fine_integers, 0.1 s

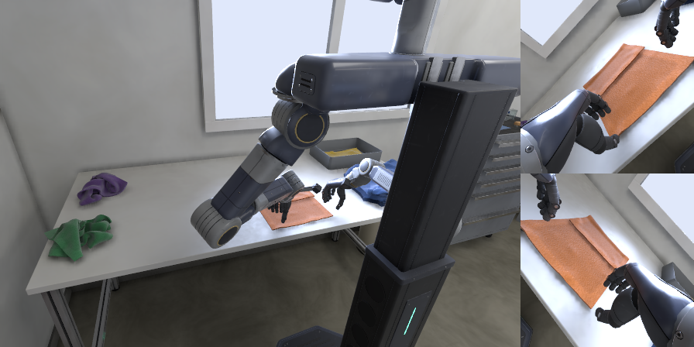R 344 -143 860, 5 2 -100, 95 29 5, 44, tips 15 17 124, 21 76 125, 4 76 125, -12 77 121, -28 79 110. L 339 91 861, 4 -1 -100, -97 24 -4, 44, tips 15 -17 124, 21 -76 125, 4 -77 126, -12 -77 121, -28 -79 109. Base. Camera -445 528 1491, 82 -36 -46, -38 -92 4
34431,-14290,86003,18485,25053,643,4389,1494,1735,12415,2087,7628,12521,421,7621,12536,-1231,7662,12144,-2795,7895,10960,33859,9082,86149,-19230,24472,-487,4427,1496,-1713,12438,2096,-7625,12519,393,-7654,12559,-1237,-7665,12139,-2761,-7905,10915,0,0,0

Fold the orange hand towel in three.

34165,-13413,85185,18672,24959,613,4405,1493,1756,12408,2081,7599,12528,424,7627,12532,-1228,7675,12145,-2792,7859,10960,33968,9732,85280,-19066,24625,-490,4442,1520,-1744,12469,2093,-7636,12519,395,-7661,12556,-1234,-7678,12140,-2753,-7876,10912,3,-1,0
